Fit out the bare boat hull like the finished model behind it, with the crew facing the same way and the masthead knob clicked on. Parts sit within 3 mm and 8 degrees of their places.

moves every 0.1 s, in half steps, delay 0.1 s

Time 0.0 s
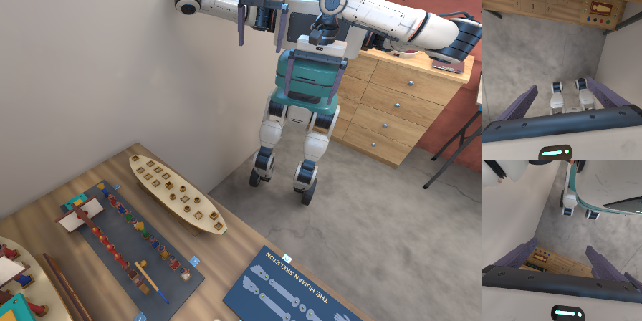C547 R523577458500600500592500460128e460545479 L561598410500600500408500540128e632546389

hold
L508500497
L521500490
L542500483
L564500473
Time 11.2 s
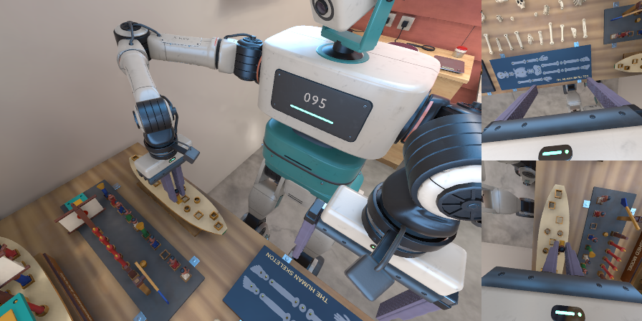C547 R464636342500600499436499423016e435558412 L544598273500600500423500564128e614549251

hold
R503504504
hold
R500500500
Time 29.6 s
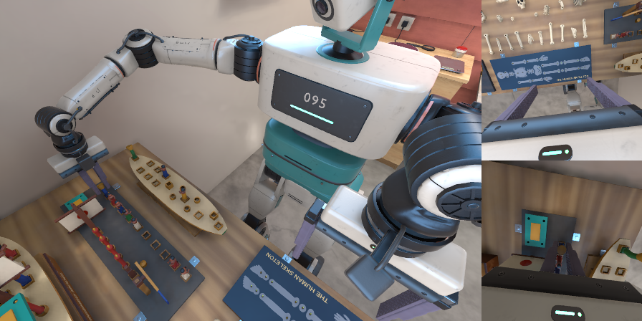C547 R396653357500600500563500577021e436565417 L544598273500600500423500563128e614549251

R502476500
R510452496500490500500
R521430492500476500500
R544414484500454500500
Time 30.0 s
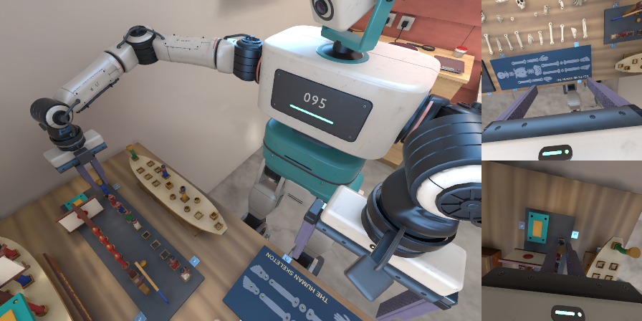C547 R398643356500600499557501582021e436562420 L544598273500600500423500564128e614549251

R565406477500432500500e507466517
R584408470500420500500
R596420468502416500500
R598450467502414500500
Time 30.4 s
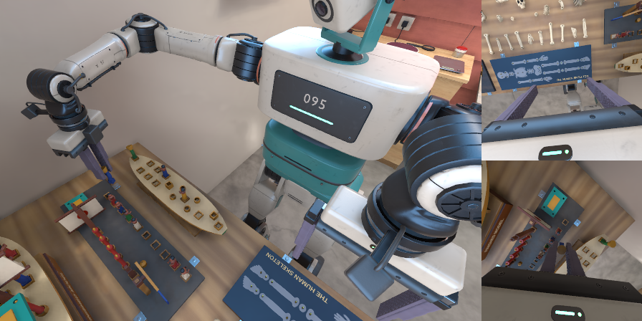C547 R415623350499600499503501600021e437556422 L544598273500600500423500564128e613549251

R598478465502412498500
R600494465502414498500
R600500465500414498500
R598502465500414498500e496486462
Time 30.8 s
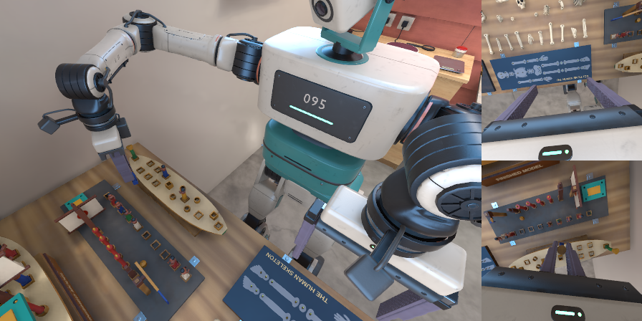C547 R437621342499600500440500580021e436554418 L544598273500600500423500564128e613549251

R598502465500416498500
R598500465500416498500
R598500465500414498500
R598500465500414500500
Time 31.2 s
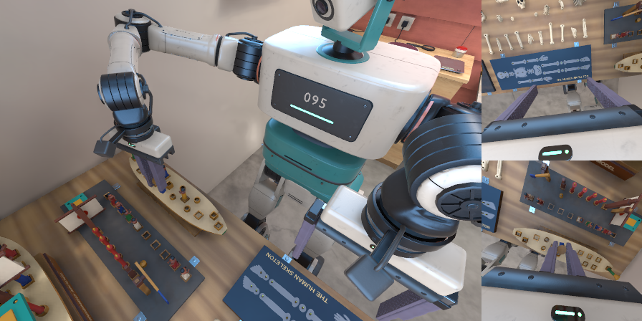C547 R458621334500600500404500527021e436552406 L544598273500600500423500563128e614549251

R598500465500416500500e506486426
R596504466500416498500e510486425
R596514466500416498500
R590542469500416500500
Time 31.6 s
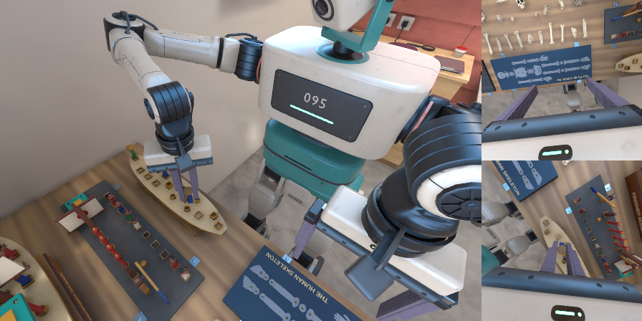C547 R480622326499600500407499463021e438549389 L544598273500600500423500564128e613549251

R581564472500420500500
R557562478500440498500
R534548486500462498500
R515526495498482498500
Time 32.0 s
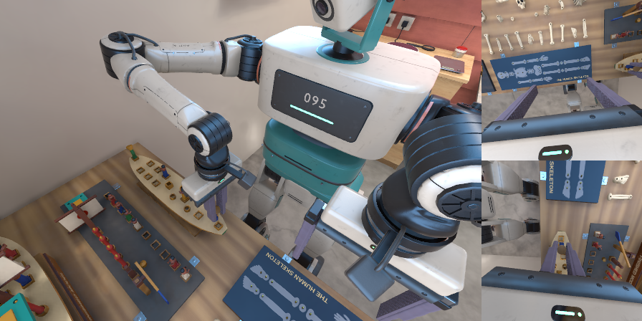C547 R493635322499600500434500425021e441556374 L544598273500600500423500564128e613549251

R506508499
R498500500500500500500
R498500500
hold
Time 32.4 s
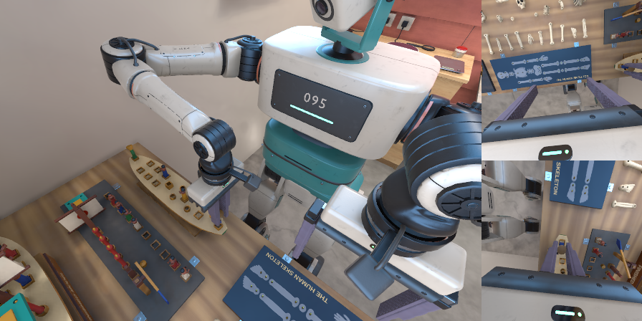C547 R493636321500600500436500423021e441556374 L544598273500600500423500564128e614549251

R500504498
R497510496502502498500
R498516498
R500518500
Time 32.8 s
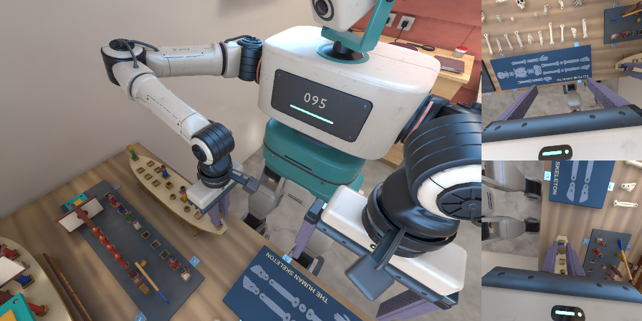C547 R493638321501600500436501424021e441558374 L544598273500600500423500563128e614549251

R500514500
R500510498
hold
R500502500
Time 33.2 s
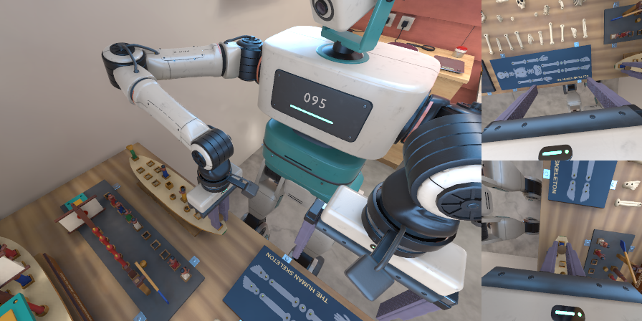C547 R493640321501600501435501424021e441559373 L544598273500600500423500563128e614549251

hold
hold
R500500500500500500510
hold
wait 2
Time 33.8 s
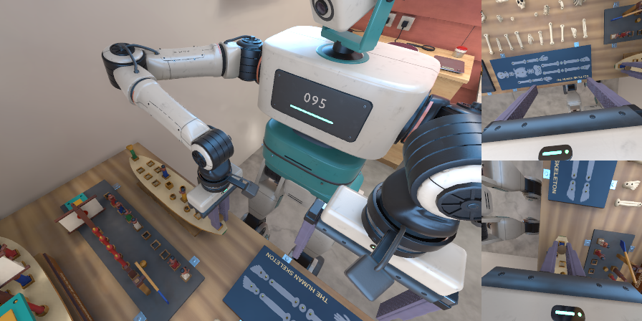C547 R493640321501600500435501424021e441559373 L544598273500600500423500563128e614549251

hold
hold
R500490500
R500472500
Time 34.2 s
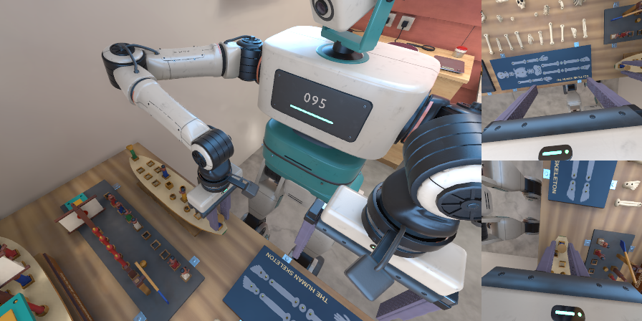C547 R493639321501600500435501424031e441559374 L544598273500600500423500564128e614549251

R498454498e501470506
R495442497500500500503
R482452487
R461476472
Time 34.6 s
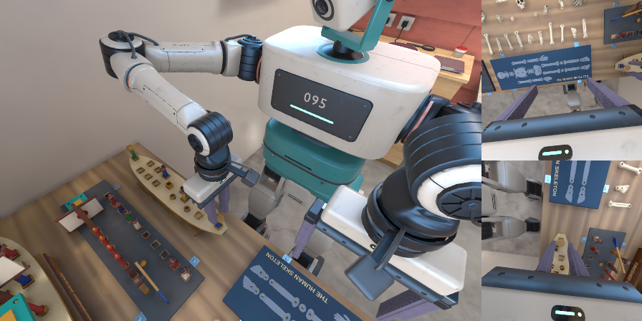C547 R491628320501600500435500424034e441553375 L544598273500600500423500564128e614549251

R440502457
R421522442
R410544436500498502500
R412570436
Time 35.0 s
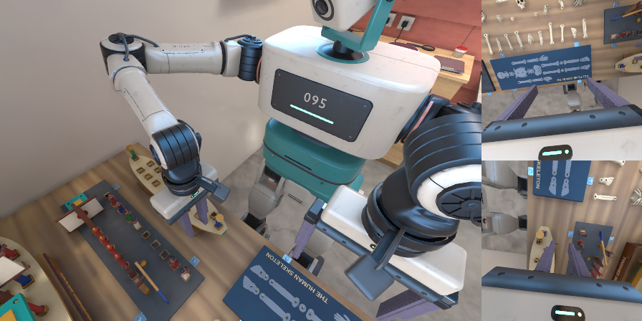C547 R475633308501600501436501423034e441557374 L544598273500600500423500564128e614549251

R426576447
R449564464e506526485
R472540480
R490516491
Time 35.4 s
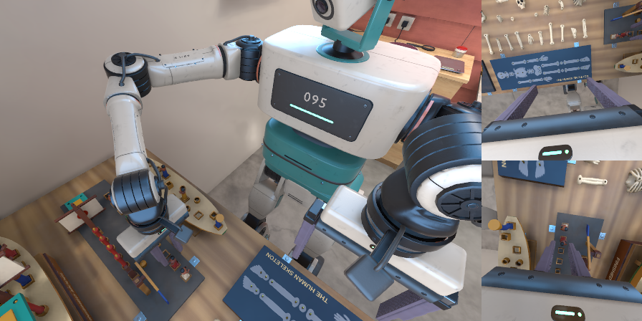C547 R463646300501600501436501423034e442563370 L544598273500600500423500563128e614548251

R498504498498500502500
hold
hold
hold
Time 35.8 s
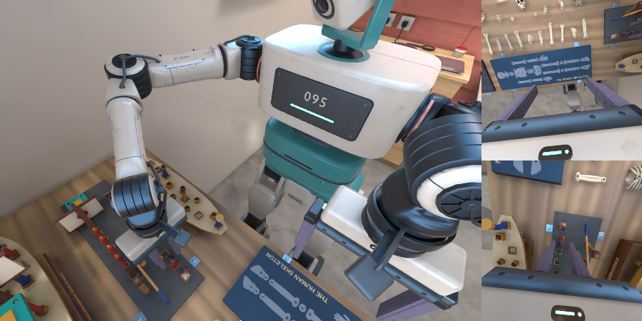C547 R463646300500600500436500423034e442563370 L544598273500600500423500564128e614549251

hold
R502518500
R502534500
R502540500
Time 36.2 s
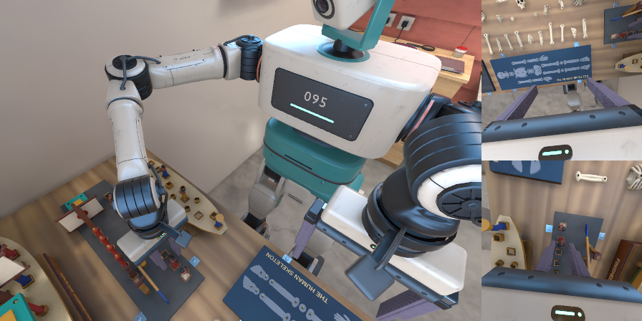C547 R463650300500600500436500423034e442565370 L544598273500600500423500563128e614549251

R500536500
R500524500
R500508500498500500466
hold
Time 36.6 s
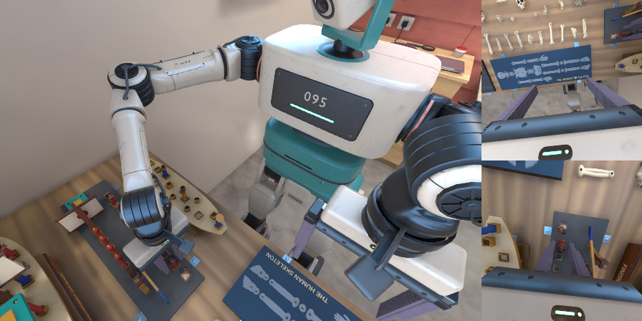C547 R463655300500600500436500423034e442568369 L544598273500600500423500563128e614549251

hold
hold
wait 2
R500498500
R500488500
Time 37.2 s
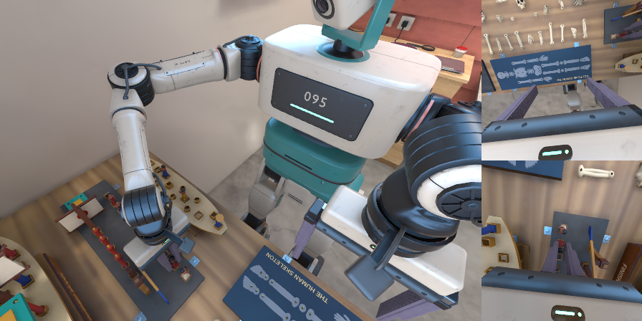C547 R463655300500600499436499423018e442568370 L544598273500600500423500564128e614549251

R498474502500502500500
R493448517500510500500
R484422539500520500500
R471408568502534500500
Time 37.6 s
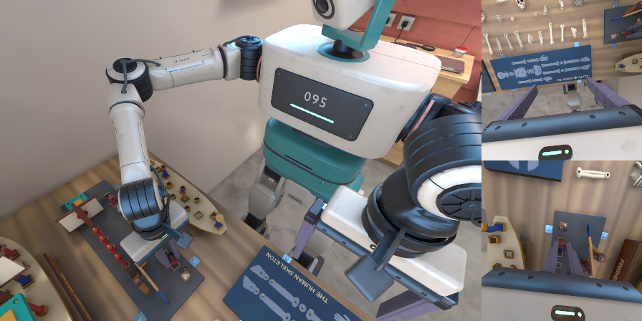C547 R462647302499600499432499427018e440562375 L544598273500600500423500564128e614549251

R459406594502548500500
R453414607500558500500
R450430614502564500500e488472620
R450460614502566500500e498486618
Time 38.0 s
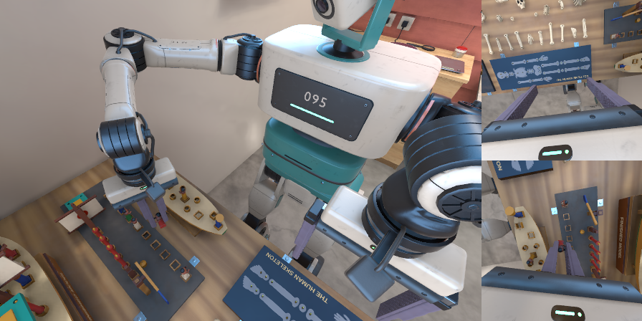C547 R453627323499600498410498457018e435554400 L544598273500600500423500564128e614549251

R450486614502566500500
R451498616502566500500
R451500616502566502500
R450506614502564502500
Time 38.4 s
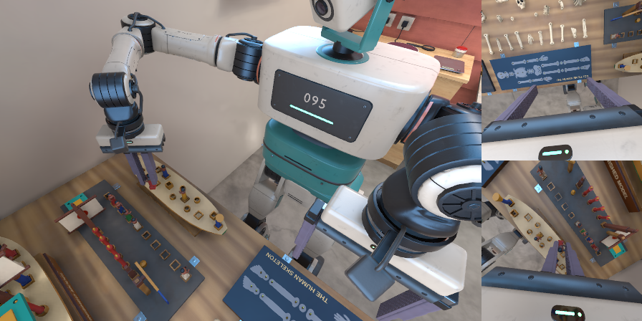C547 R442623348498600499400499506018e438558427 L544598273500600500423500564128e614549251

R452516612502564502500
R453542609504560501500
R456564601502554500500
R466564575502540500500
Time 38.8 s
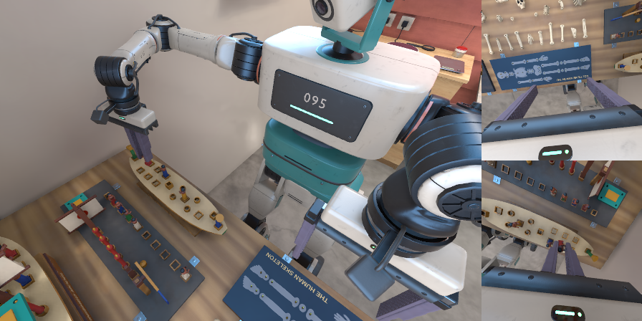C547 R431632375498600501417498555018e448565448 L544598273500600500423500563128e614549251

R480548548502524502500
R490526522
R497508507500502502500
hold
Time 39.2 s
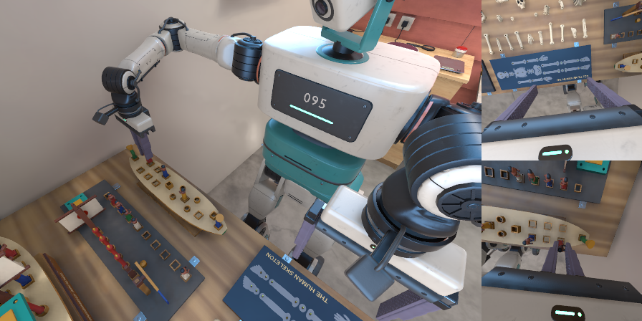C547 R428639382497600502423497564018e451566452 L544598273500600500423500563128e614549251

hold
R500504498
R500508498
R500514498
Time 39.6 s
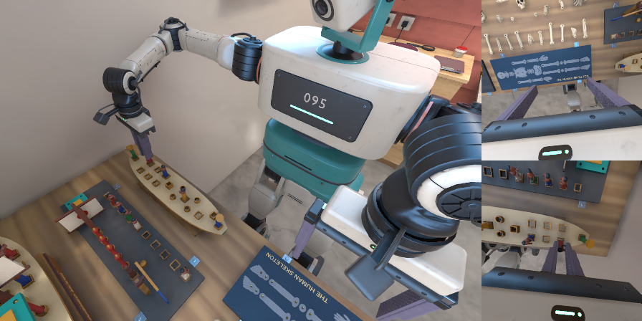C547 R428639382497600502423497564018e451566452 L544598273500600500423500564128e614549251

R500514498
R500512500
R500508500
R500504500
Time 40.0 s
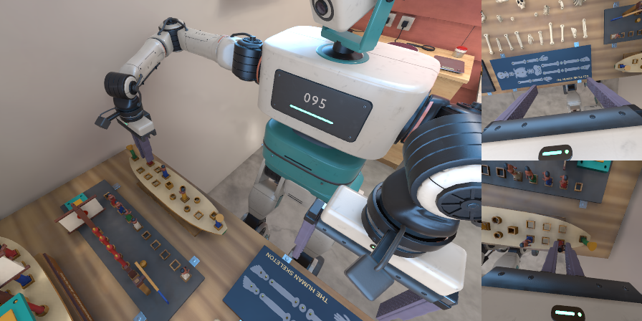C547 R428642382497600502423496564018e451566452 L544598273500600500423500564128e614549251

R500502500
hold
hold
R500502500500500500511
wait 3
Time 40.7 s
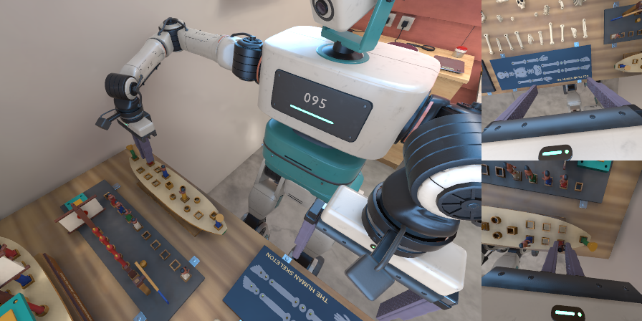C547 R428642381497600502423497564027e451566452 L544598273500600500423500564128e614549251

hold
hold
R502488500500500500504
R500470498500502500500
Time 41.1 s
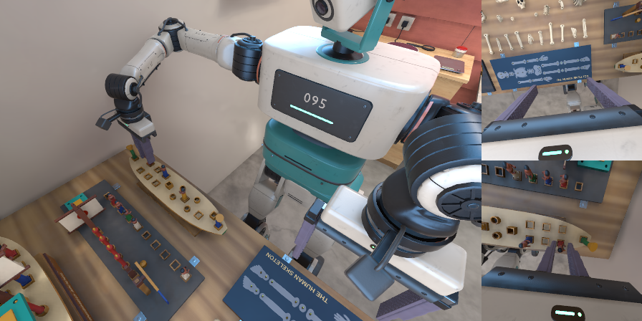C547 R428642382497600502423497564033e451566452 L544598273500600500423500563128e614549251

R498456488498516500500
R497450472500534500500
R496458450500554498500
R492480428500570498500
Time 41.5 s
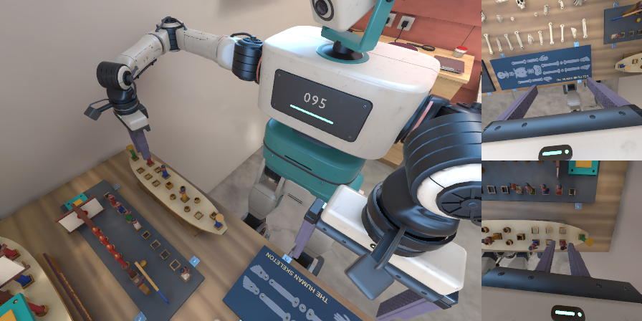C547 R428632375498600502441497581033e448565447 L544598273500600500423500563128e614549251

R490496415500580498500e458474420
R491502408498582498500e461472415
R488502405498584500500
R490508404498584500500
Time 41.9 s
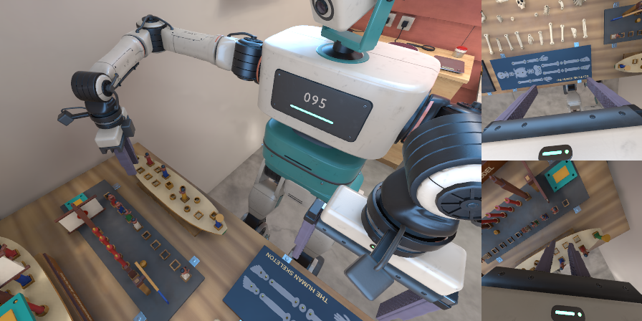C547 R425632353501600502507498600033e439559428 L544598273500600500423500563128e614549251

R491526410498582500500
R490554418498578502500
R491566437498566502500
R495558458496548503500e495512460
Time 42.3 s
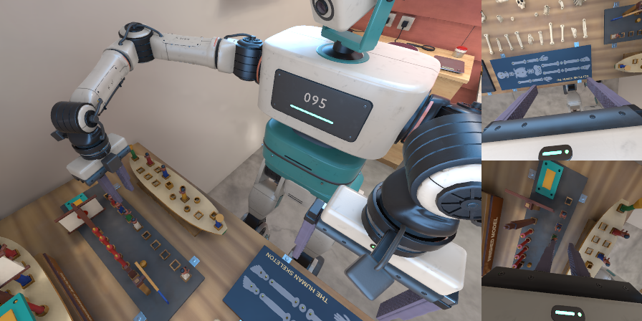C547 R423641338501600501554498584033e435561410 L544598273500600500423500564128e614549251

R496538478496528503500
R499516494498510500500
R500504500
hold
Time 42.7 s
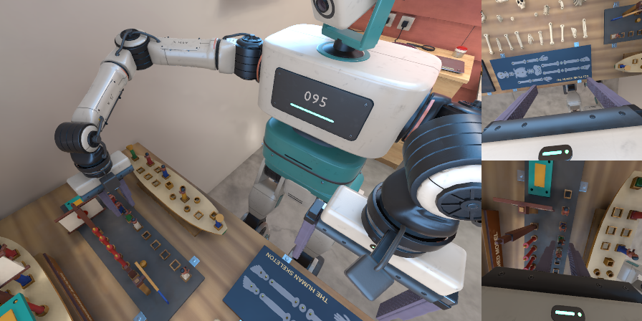C547 R423646335501600500564500577033e435562407 L544598273500600500423500564128e614549251

hold
R498516502
R496534503500500502500
R498540502
R500536500
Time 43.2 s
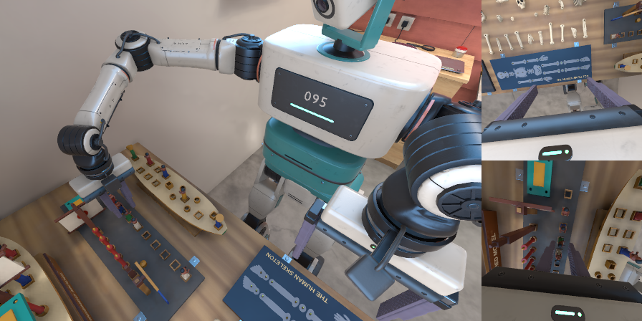C547 R422651335500600500564500577033e434564407 L544598273500600500423500563128e614549251

R500522500
R500510500500500500467
hold
hold
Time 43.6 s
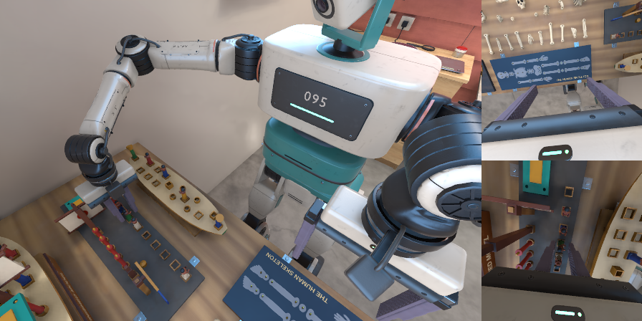C547 R422655335500600500564500577033e434565406 L544598273500600500423500563128e614548251

hold
hold
hold
R500498500
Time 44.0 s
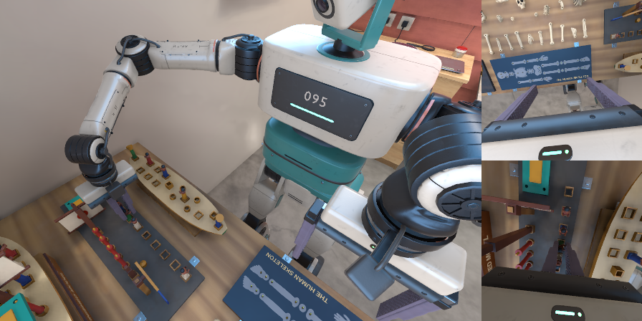C547 R422655335500600500564500577018e434565406 L544598273500600500423500563128e614548251

R500488500
R502472500500498500500
R516446497500484500500
R534424498500468500500
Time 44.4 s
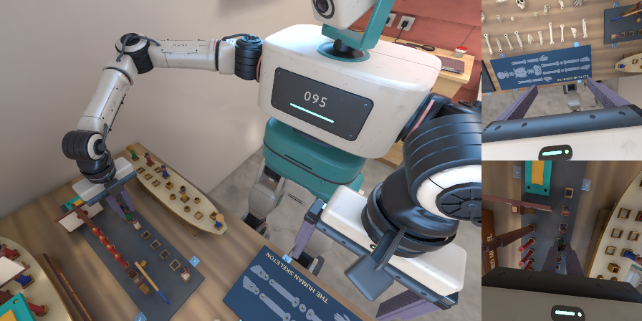C547 R424649335500600500560500580018e434563407 L544598273500600500423500564128e614549251

R562410498502444500500
R588412495502424498500e504460499
R605438495504416499500e502468489
R611466496504414499500e501484480
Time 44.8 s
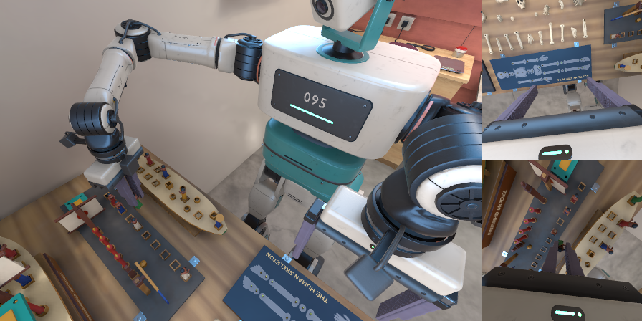C547 R441631334499600501512500599018e435556408 L544598273500600500423500564128e614549251

R610486494504414497500e501486467
R610500494502414498500
R604516493502416500500
R594532494502420500500
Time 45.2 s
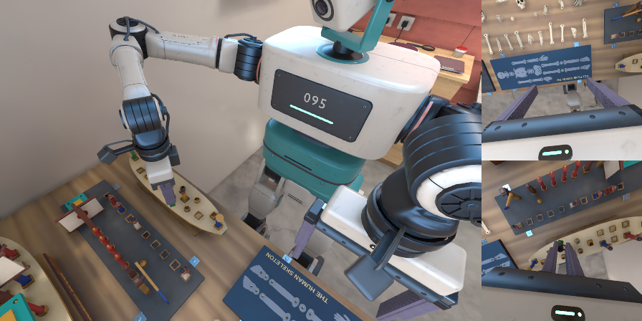C547 R468632332498600502442497581018e435554399 L544598273500600500423500564128e613549251

R570540494502440498500
R542540497500462498500
R520526499500480498500
hold
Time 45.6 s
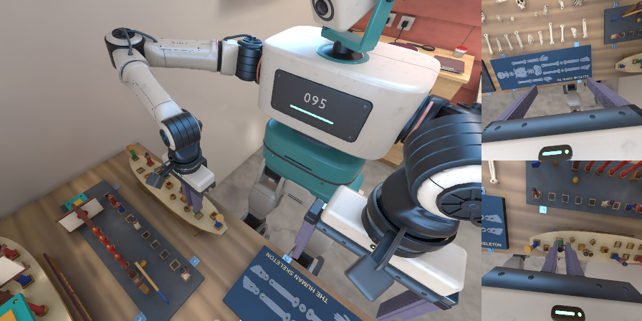C547 R476638332498600502423497564018e436557391 L544598273500600500423500564128e613549251

hold
R498500500
hold
hold
R500504500500500502500
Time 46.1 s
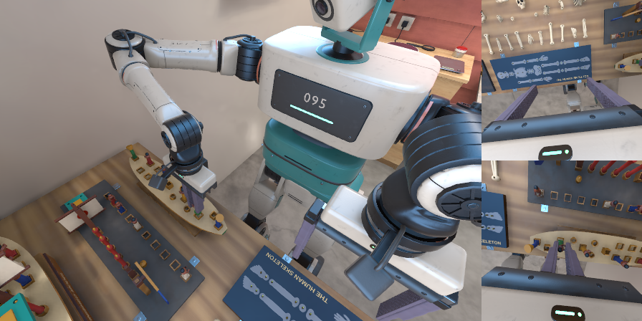C547 R476638332498600502423497564018e436558391 L544598273500600500423500564128e614549251

R500510498
R500514498
R500516500
R500512500
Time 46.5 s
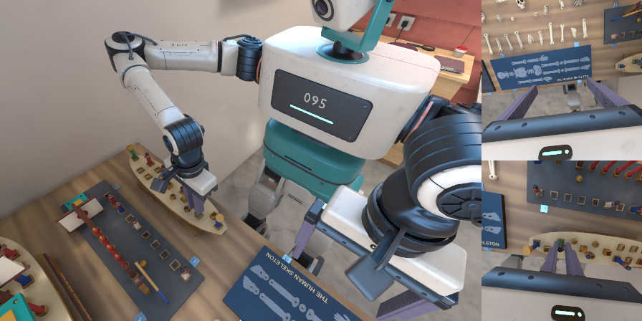C547 R476642331497600502423497564018e436559390 L544598273500600500423500563128e614549251

R500508500
R500504500
hold
hold
R500502500500500500511
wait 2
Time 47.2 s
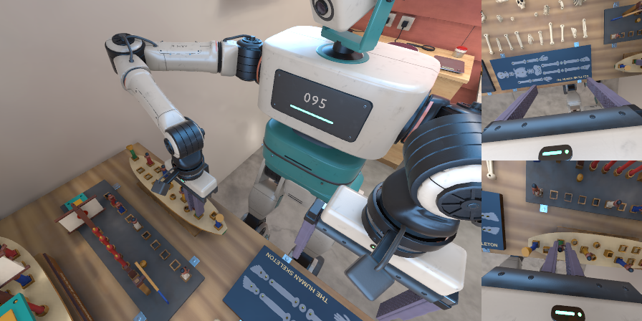C547 R476642331497600502423497564018e436559390 L544598273500600500423500564128e614549251

hold
hold
hold
R500488500
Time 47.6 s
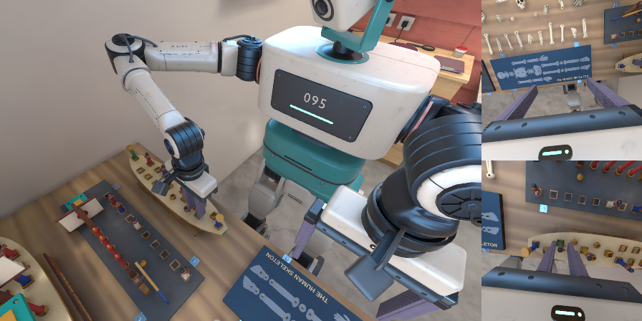C547 R476642331497600502423497564029e436559390 L544598273500600500423500564128e614549251

R500470500
R498452488e502472500
R496440466e507468481
R493454434500500498500e514476453
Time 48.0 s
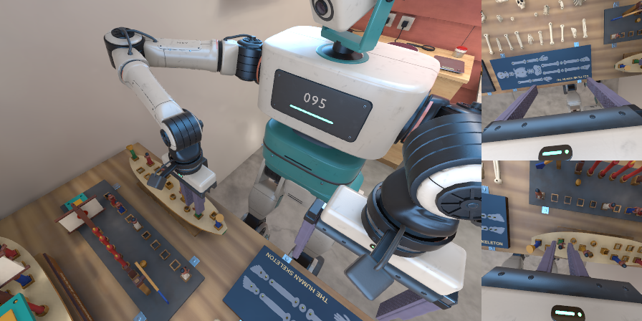C547 R476633328497600502423497564029e437555389 L544598273500600500423500564128e614549251

R489488400498500498500
R488528382498500498500
R488562378498500498500
R489572396498500498500
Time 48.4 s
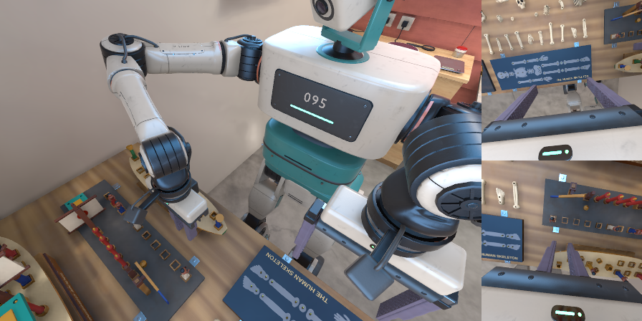C547 R473639301500600502423499564029e442558370 L544598273500600500423500563128e614549251

R492562426
R493542459496500501500
R497520484
hold
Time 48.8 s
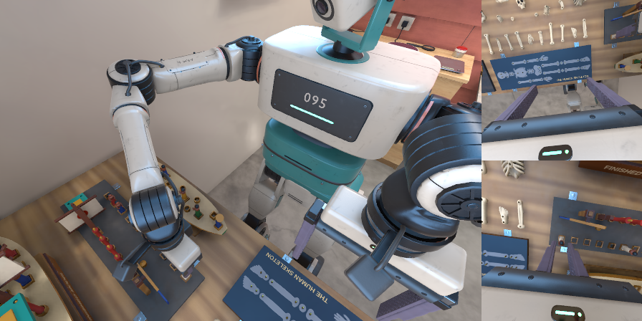C547 R472646293500600501423500564029e446563362 L544598273500600500423500564128e614549251

hold
hold
R498516498
R498534498500502500500
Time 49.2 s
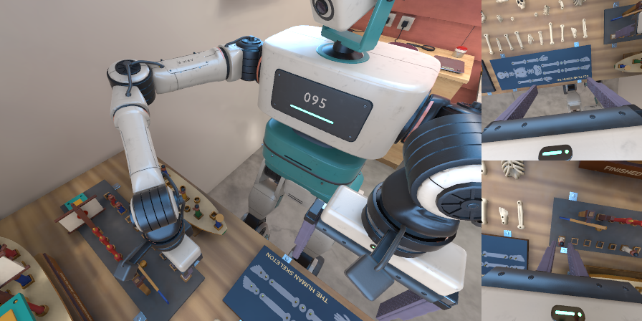C547 R471647293500600500423500564029e446564362 L544598273500600500423500564128e614549251

R500540500
R500536500
R502522500
R500508500498500500471
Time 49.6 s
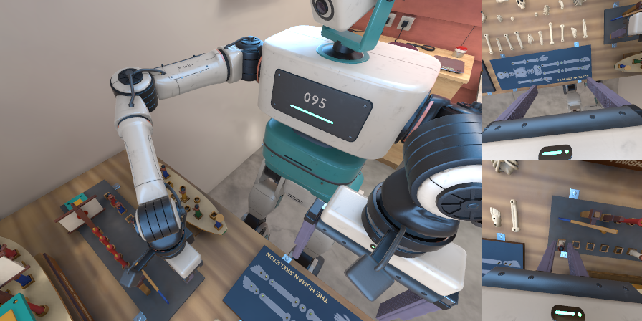C547 R471655293500600500424500565029e447568361 L544598273500600500423500563128e614549251

R500502500
hold
hold
R500498500
